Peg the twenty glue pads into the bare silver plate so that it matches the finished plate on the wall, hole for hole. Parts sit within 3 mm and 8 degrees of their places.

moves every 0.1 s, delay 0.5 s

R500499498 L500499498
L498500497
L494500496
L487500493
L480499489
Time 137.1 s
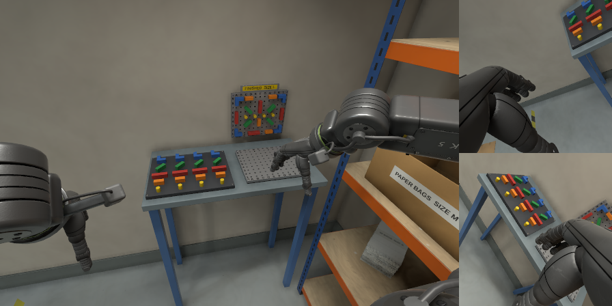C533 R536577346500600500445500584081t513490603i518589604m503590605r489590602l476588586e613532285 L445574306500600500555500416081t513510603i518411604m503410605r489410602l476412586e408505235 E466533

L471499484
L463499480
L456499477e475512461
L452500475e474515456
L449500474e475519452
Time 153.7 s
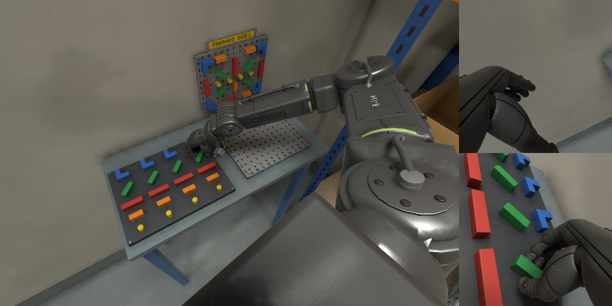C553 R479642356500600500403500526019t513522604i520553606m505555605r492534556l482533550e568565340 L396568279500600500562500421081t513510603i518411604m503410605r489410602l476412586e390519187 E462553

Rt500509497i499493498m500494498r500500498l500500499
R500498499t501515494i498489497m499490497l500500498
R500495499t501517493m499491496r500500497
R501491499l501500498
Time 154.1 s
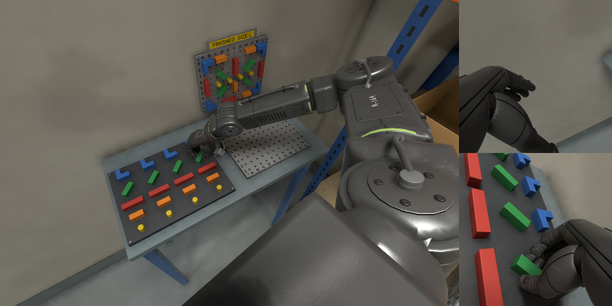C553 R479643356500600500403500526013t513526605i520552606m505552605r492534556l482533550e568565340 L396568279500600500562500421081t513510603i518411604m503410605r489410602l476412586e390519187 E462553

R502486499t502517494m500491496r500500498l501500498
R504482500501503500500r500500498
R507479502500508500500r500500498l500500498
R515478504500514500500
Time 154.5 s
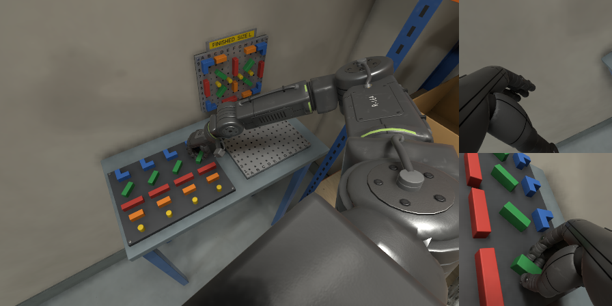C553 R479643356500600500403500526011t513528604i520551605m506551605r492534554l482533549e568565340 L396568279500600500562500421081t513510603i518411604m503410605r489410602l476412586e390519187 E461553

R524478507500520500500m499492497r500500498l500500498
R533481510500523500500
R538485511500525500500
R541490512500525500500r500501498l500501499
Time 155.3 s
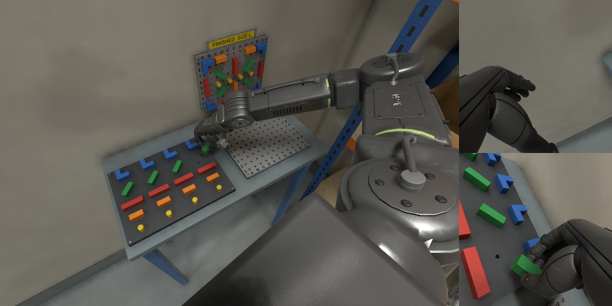C553 R487632359500600500412500547010t513528604i520550606m505551605r492533550l482533545e577562337 L396568279500600500562500421081t513510603i518411604m503410605r489410602l476412586e390519187 E462553

R541499512500525500500
R541499513501525500500r499501499l500501499
R541500513501526499500
R541499513500526499500
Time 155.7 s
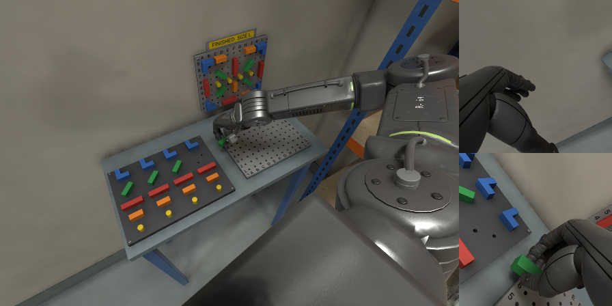C553 R500630363500600500429500571010t513528604i520550606m505551605r492534548l482534544e585559332 L396568280500600500562500421081t513510603i518411604m503410605r489410602l476412586e390519187 E462553

R541499512500526499500
R541499512500525500500
R542500512500525500500
R542502513500525500500
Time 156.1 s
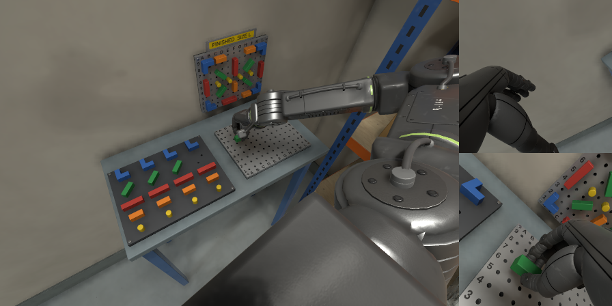C553 R514630368499600500452500588010t513528604i520550606m505551605r492535548l482534543e592557327 L396568280500600500562500421081t513510603i518411604m503410605r489410602l476412586e390519188 E462553

R541504513500525500500
R540509512500526499500
R536512511500525499500
R530515509501521499500
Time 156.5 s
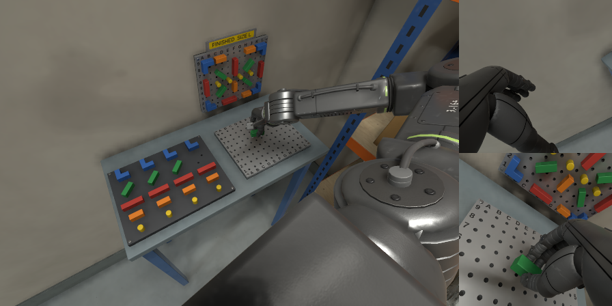C553 R525630371500600500475500597010t513528604i520550606m505551605r491535547l482535543e596555323 L396568280500600500562500421081t513510603i518411604m503410605r489410602l476412586e390519188 E462553

R522516506501516500500
R514516503501510500500
R508514501
R503509500
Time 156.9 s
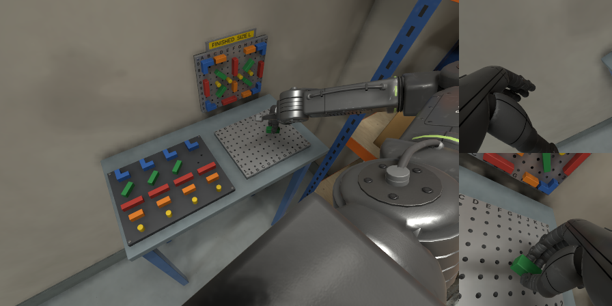C553 R539631376499600500503500600010t513528604i520550606m505551605r491535547l482535543e598553320 L396568280500600500562500421081t513510603i518411604m503410605r489410602l476412586e390519188 E462553

hold
hold
hold
hold
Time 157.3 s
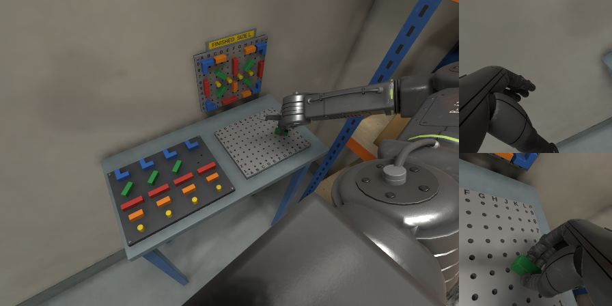C553 R547637378500600500525500597010t513528604i520550606m505551605r491535547l482535543e598554321 L396568280500600500562500421081t513510603i518411604m503410605r489410602l476412586e390519188 E462553

hold
R499500499501500500500
R498501499
R498502499
R499503499
R500504499
R501506498
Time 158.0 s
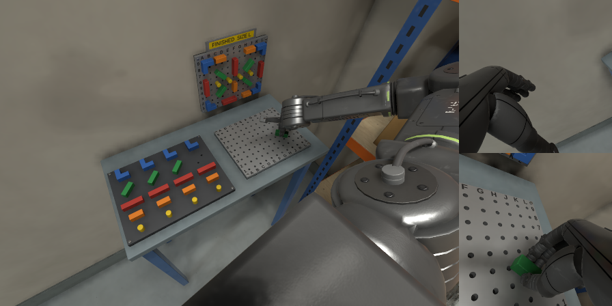C553 R548639379500600500525500597010t513528604i520550606m505551605r491535547l482535543e597555322 L396568280500600500562500421081t513510603i518411604m503410605r489410602l476412586e390519188 E462553

R501506498
R500507499
R500505499
hold
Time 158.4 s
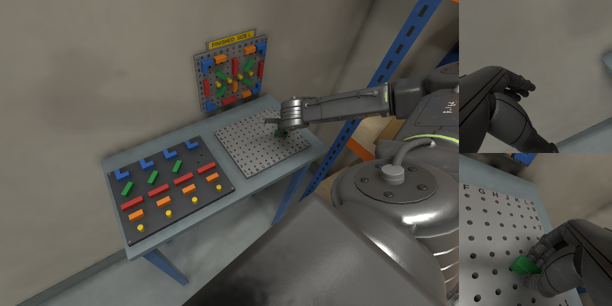C553 R547640379500600501525499597010t513528604i520550606m505551605r491535547l482535543e597556322 L396568280500600500562500421081t513510603i518411604m503410605r489410602l476412586e390519188 E462553

hold
hold
Rt501512496i499493497m500494497r500501500
R500499499t500503499i500498499m500498499
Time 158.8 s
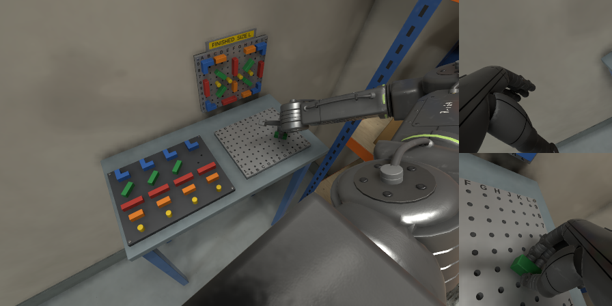C553 R547642379500600501525499597010t513528604i520550606m505551605r491535547l482535543e596556323 L396568280500600500562500421081t513510603i518411604m503410605r489410602l476412586e390519188 E462553

Rt500499500i500501500m500501500r500499500
R500498499t500499500i500502500m500502500r500499500
R500495499t500498500i500502500m500502500
R500491499t500498500i500502500m500502500
R500486499t500494500i500506500m500506500r500500501l500500501
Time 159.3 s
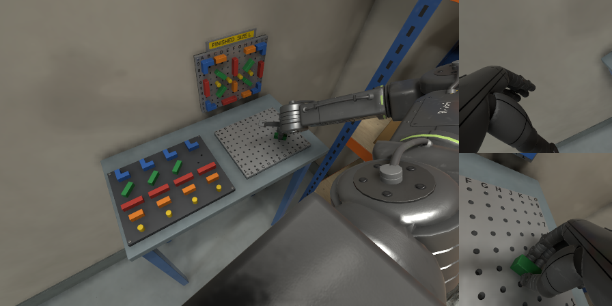C553 R547643379500600501525499597010t513528604i520550606m505551605r491535547l482535543e596557323 L396568280500600500562500421081t513510603i518411604m503410605r489410602l476412586e390519188 E462553

R500483498t500493500i500508500m500507500r500499503l500499503
R498483497500497499500m500506500
R495485494500493500500r500499505l501499504
R489487488500486500500i500501500r500500504l500500503
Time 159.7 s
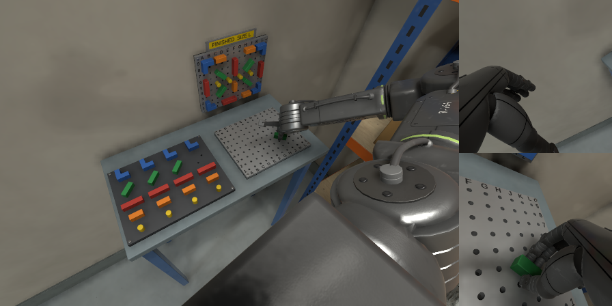C553 R547642379500600501525499597015t513525604i520553605m505553605r491535547l482535543e596556323 L396568280500600500562500421081t513510603i518411604m503410605r489410602l476412586e390519188 E462553

R483488482500480500500
R477490476500476500500r500501503
R472492472500475500500r500500502l500500501
R470495469500475500500
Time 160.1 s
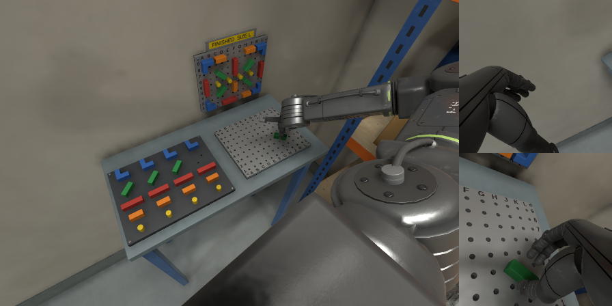C553 R547637378500600501524499597029t512519604i520560605m505560605r491534550l482534545e597555322 L396568280500600500562500421081t513510603i518411604m503410605r489410602l476412586e390519188 E462553

R469497468500475500500
R469499468499474500500
R469499469499474500500l501499501
R469499469499474501500
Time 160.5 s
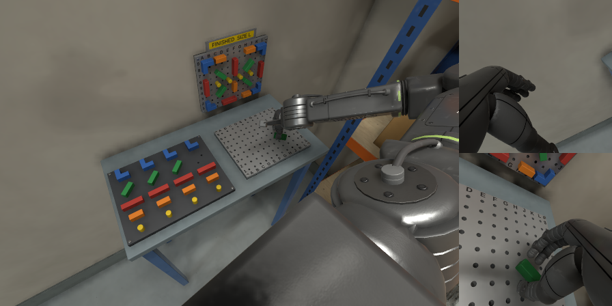C553 R541634373500600501503499600030t512518604i520561605m505560605r492534554l481534548e599553319 L396568280500600500562500421081t513510603i518411604m503410605r489410602l476412586e390519188 E462553

R470499469500475501500
R470500468500475501500
R470500468500474500500
R469499468499474500500
